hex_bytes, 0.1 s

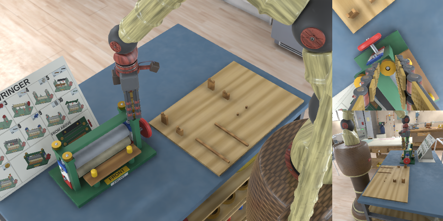R -144 1050 1036, 1 100 0, 18 0 -98, 27. Base. Camera 2110, -3 71 70, 100 4 0

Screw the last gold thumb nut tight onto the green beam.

804803802800802AB8DA4800800800
